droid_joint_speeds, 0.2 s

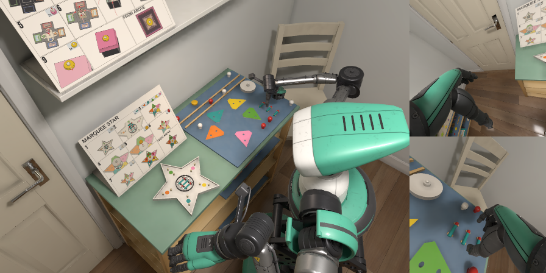R joints 90 118 -87 129 60 -103 126, 249 -561 70, 0 0 -100, -44 -90 0, 39, tips 15 10 125, 15 83 125, 6 44 74, -10 40 66, -21 39 60. L joints 139 78 -67 107 92 -115 37, 382 371 427, 0 0 -100, -99 -16 0, 96, tips 15 12 123, 21 -106 124, 4 -106 125, -13 -107 122, -28 -104 102. Torso joints 182. Base. Camera 316 587 1158, 15 -61 -78, -97 -24 0

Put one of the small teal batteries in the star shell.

[0.08, -0.01, -0.04, -0.02, -0.01, -0.04, -0.01, 0.71, 0.000, 0.044, -0.005, 0.000, -0.056, -0.005, 0.000, 0.000, -0.010, 0.000, 0.005, -0.009, -0.001, 0.000, -0.010, 0.02, -0.03, 0.01, -0.03, 0.00, -0.02, 0.00, 0.00, 0.000, 0.000, 0.000, 0.000, 0.000, 0.000, 0.000, 0.000, 0.000, 0.000, 0.000, 0.000, 0.000, 0.000, 0.000, -0.008, 0.000, 0.000, 0.00]
